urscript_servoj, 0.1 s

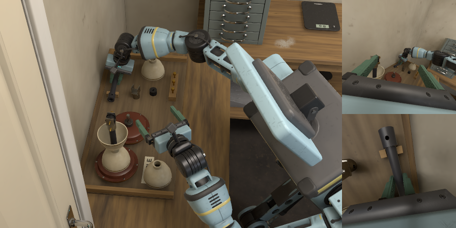R joints 96 78 -80 44 -78 61 -99, 444 -788 35, 25 -9 -96, 85 -46 26, 22. L joints 92 -10 -50 93 -118 46 -8, 463 -268 366, 10 -99 -9, -99 -10 -1, 110. Torso joints 335. Base. Camera 822 651 1523, -27 -60 -76, -92 40 1
servoj([1.6770, 1.3623, -1.3981, 0.7678, -1.3588, 1.0614, -1.7305]) # right
rq_move(205) # right
servoj([1.5988, -0.1690, -0.8748, 1.6275, -2.0595, 0.7952, -0.1348]) # left
rq_move(0) # left
set_torso([0.335])
set_base([0.000, 0.000, 0.0000])

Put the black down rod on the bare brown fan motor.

servoj([1.6937, 1.3756, -1.3931, 0.7880, -1.3765, 1.0781, -1.7176]) # right
rq_move(254) # right
servoj([1.5982, -0.1680, -0.8745, 1.6298, -2.0601, 0.7957, -0.1337]) # left
